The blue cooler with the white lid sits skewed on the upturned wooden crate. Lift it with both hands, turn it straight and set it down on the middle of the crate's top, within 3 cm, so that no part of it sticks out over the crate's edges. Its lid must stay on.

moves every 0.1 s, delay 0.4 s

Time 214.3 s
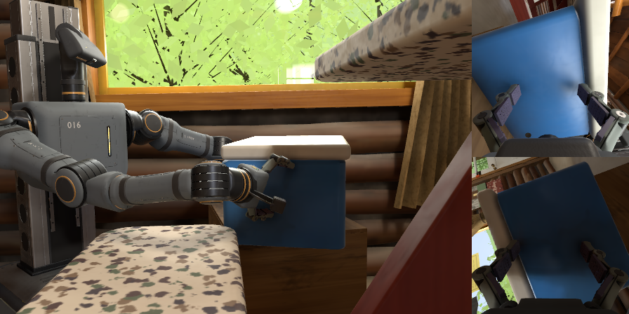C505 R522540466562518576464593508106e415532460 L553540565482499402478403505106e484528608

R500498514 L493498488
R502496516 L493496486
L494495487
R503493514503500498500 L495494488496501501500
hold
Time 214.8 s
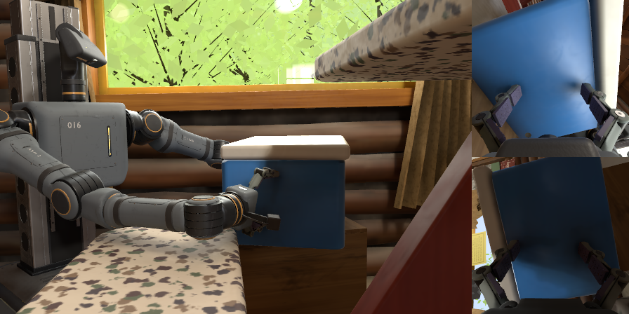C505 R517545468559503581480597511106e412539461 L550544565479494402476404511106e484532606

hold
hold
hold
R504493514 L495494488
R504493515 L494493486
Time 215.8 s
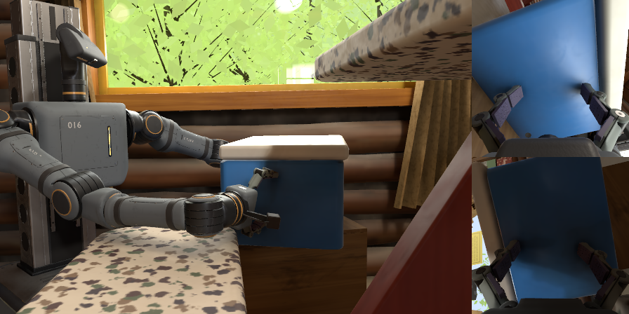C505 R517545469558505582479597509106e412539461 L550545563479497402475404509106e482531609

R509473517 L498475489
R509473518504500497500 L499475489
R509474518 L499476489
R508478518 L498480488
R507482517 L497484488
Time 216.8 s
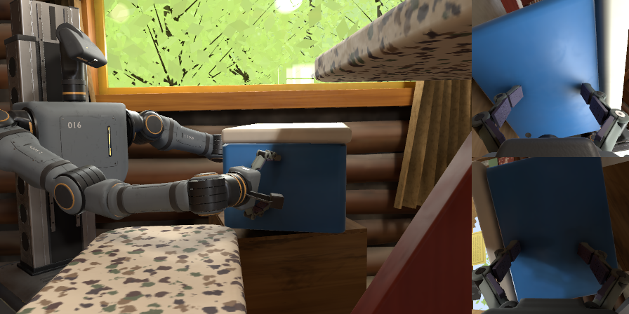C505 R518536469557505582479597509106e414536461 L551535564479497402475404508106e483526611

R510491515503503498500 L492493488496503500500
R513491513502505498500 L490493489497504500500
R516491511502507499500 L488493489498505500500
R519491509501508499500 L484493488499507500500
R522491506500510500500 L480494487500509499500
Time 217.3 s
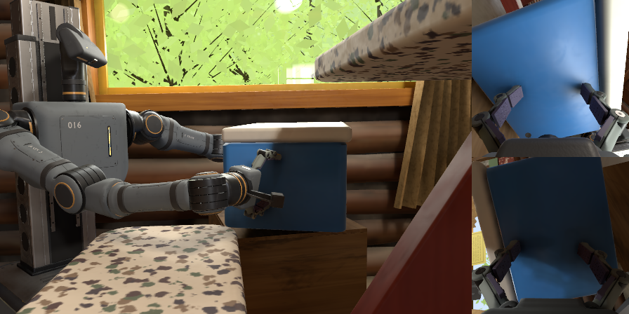C505 R519535469557505582479597509106e414535461 L551534564478497402475404508106e483526611

R523491503499511500500 L475494484500511498500
R522493501499511500500 L471495482500513498500
R518498500499510500500 L468499482500514498500
R514503500499508499500 L465504482501515498500
R496498500501499499500 L500497499500499500500
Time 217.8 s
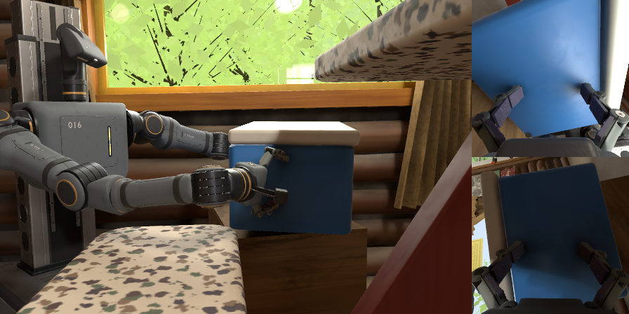C505 R524535468565510576478597507105e415534461 L548534565474502403475403504106e482524612

L503495499500497499500
hold
R499497503 L496498501
hold
R500498503
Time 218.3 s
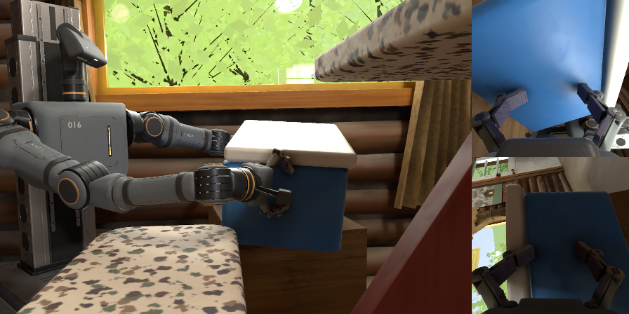C505 R529536465571512569478597505100e415534462 L542535564464507407475403503102e481521615

L498498501
R500498503500500500500
R499502503e501503501 L498502500e501509497
R499510501e501511500 L498510498e501517497
R499519501e501520500 L498519498e501525498
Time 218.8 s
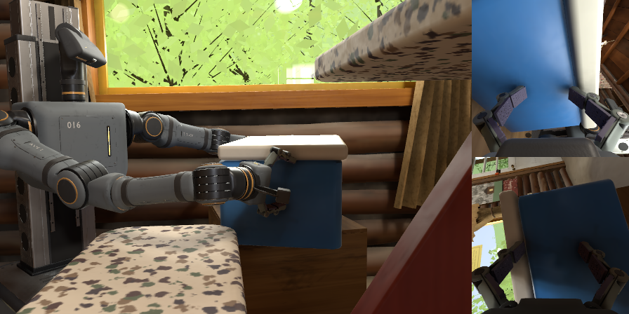C505 R527535466569511572478597506105e415533462 L544534564467507406474403502102e481521614

R500525501e501525500 L498524498e501529498
R500525502e501523501 L498523499e500527499
R500517502e501516501 L498517498e500519499
hold
R500502502
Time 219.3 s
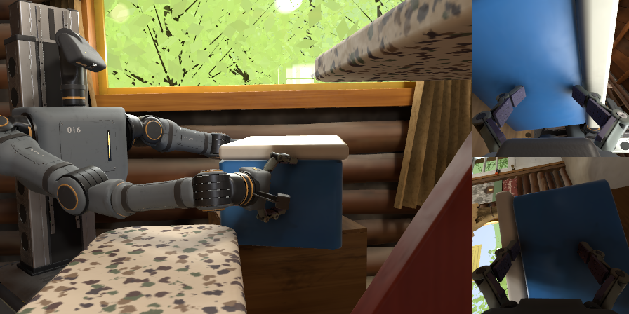C505 R527539466569511572479597506106e415536462 L544538565467506406474403503104e482525614

hold
hold
hold
R497498500500498501500 L500500501502500498500
R493496498501497501500 L503500505501499498500
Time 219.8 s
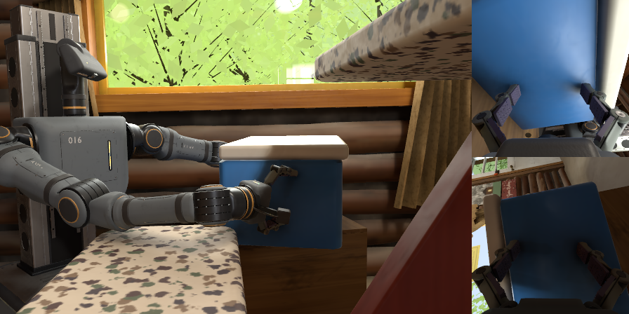C505 R527544466569510571479597507106e415543462 L544543566467504406475403505106e482532614

R486494499503493501500 L508498506498498498500
R478493501505490500500 L512496503496496499500
R473494505507486500500 L514496499493495499500
R472496508507485500500 L514497495493495499500
R477498509506487500500 L511498492493496499500
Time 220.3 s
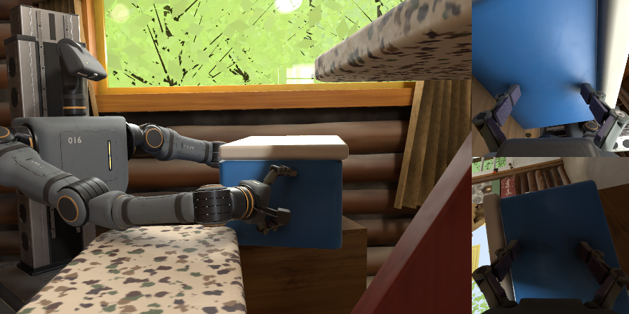C505 R526544465567510573478597507106e415543461 L545544566468504405475403505106e482533613

R483500510505490500500 L507498491495497500500
R490500511 L502498490497498500500
R496499514 L499498490
R500498516 L496497488
R503496517 L495497486
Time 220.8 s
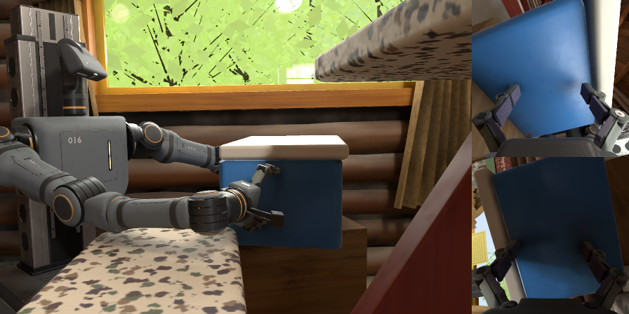C505 R516543468553503585476596512106e414542458 L550543566473495404473405512106e486537606

hold
hold
hold
L494494489
R504493515 L493493488
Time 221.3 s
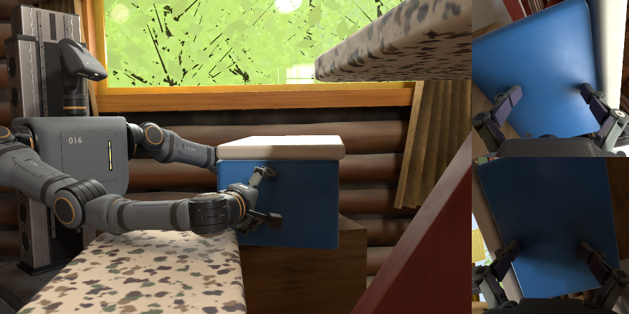C505 R514544470550505587473596510106e414543459 L551544564476497403472404510106e485537607

R505493516 L493493486
R506491517 L494492486
R507489517 L495490486495500501500
R509485517503502498500 L498486488
R511481517503503498500 L500482489495499501500
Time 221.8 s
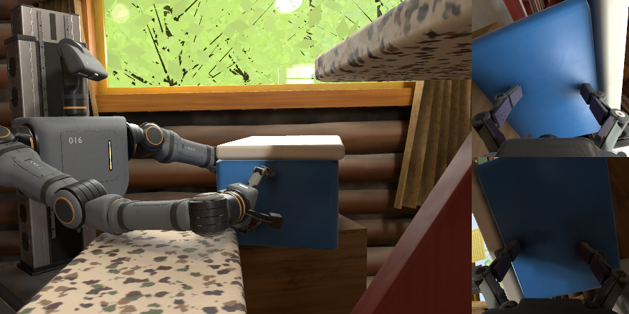C505 R514544470549505587473596510106e414543459 L551544563476498403472404509106e484537608

R515477518503504498500 L504477489494497501500
R518474518503505498500 L507475490494496501500
R520473519503505498500 L509474490493495501500
R521475519503506498500 L510475490493495501500
R518479518503505498500 L508479490493496501500
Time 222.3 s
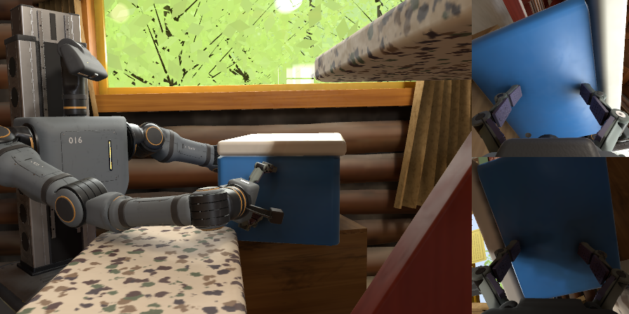C505 R515541470550506586473596509106e414542459 L552541563478498402472404508106e484536609

R515483518 L504483489493497501500
R511487517 L500488488
R508490517504502498500
hold
L495493487
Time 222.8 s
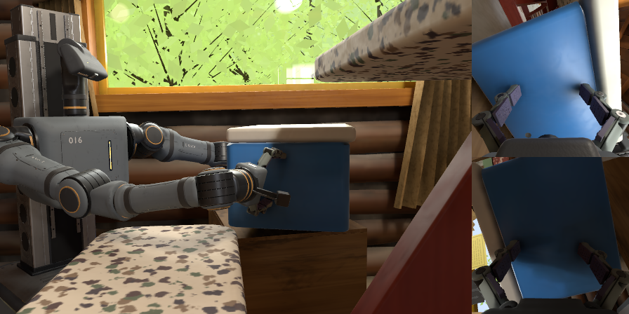C505 R521534471555507583473596509106e417537460 L558534565487496401472404507106e484533609

R506492516
hold
hold
hold
hold
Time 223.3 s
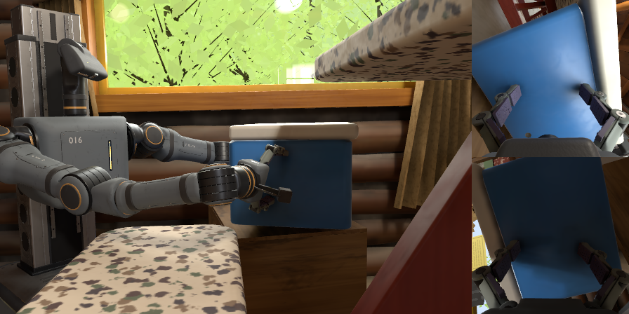C505 R522533471556508583473596509106e417536460 L559533565489495401472404508106e484532610

R508493516504503498500 L495493488
R511493516503504498500 L496493489
R515493515503505499500 L498493490495501501500
R519492514502507499500 L499493489
R521492513502508499500 L499492488495500500500
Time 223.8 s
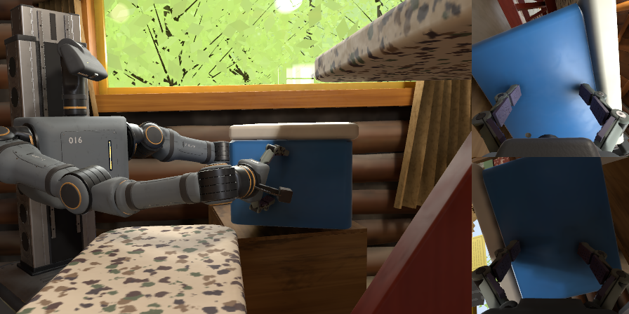C505 R522533471556508583473596509106e417535460 L559533565489496401472404507106e485533610

R522492511501509499500 L498493486
R521492508501510499500 L496493484495502500500
R520492505500511500500 L494493481496503500500
R517492501500511500500 L489492477497505499500
R512492497500510500500 L483492475497507499500
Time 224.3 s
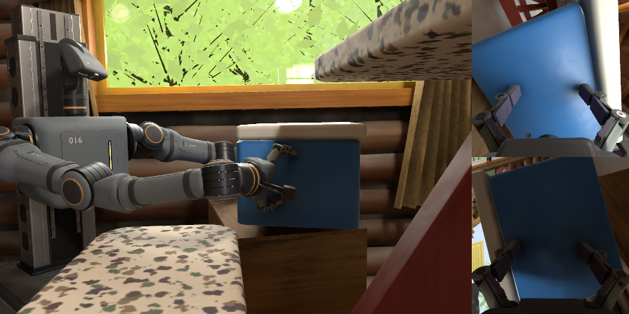C505 R526533470561510579473596508106e418534460 L560533566490496401472404506106e485533608

R508493496501509500500 L478493477498509499500
R506493497501507499500 L475493480498510499500
R505494500502505499500 L473494485499512499500
R504495503502504499500 L472496488499513499500
R503499509 L472500491500513499500
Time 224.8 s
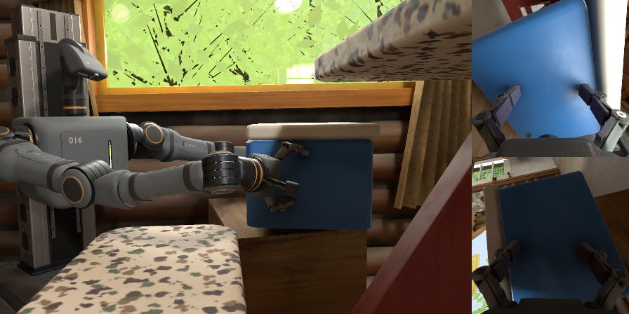C505 R532533464572517568472596505106e418532460 L559533562486500401471404504106e485532609

R502503514503501499500 L472503493499513499500
R502506519 L472506494499512499500
R502506522504498499500 L473508495498511499500
R501507524 L474509496498511499500
R501507525505497499500 L475509497498510499500
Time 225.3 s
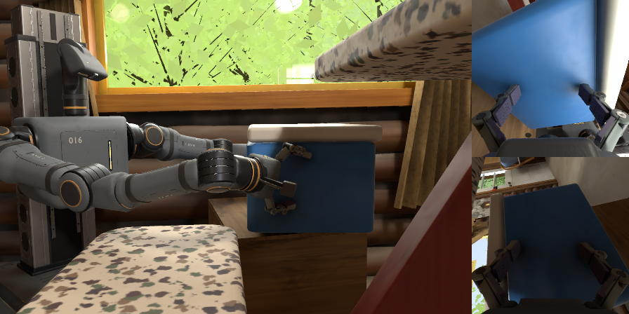C505 R533534459575520563472596503106e417534459 L551534560475506403471404501106e484530612

R501507526505497499500 L477508497498510499500
R501505525505497499500 L478506496497509499500
R501502524505497499500 L480504495497508500500
R501500523 L482501494497507500500
R502497522505498499500 L484498493496506500500
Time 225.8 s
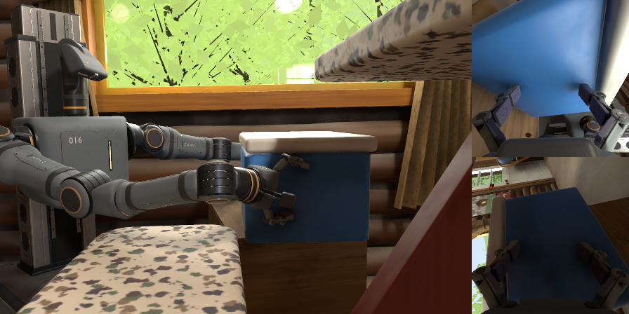C505 R532541461574521564472596501106e417538461 L543540564464512408470404499106e482529614

R502497522505498500500 L486498492496505500500
R503495520
R503494519505499500500
hold
hold
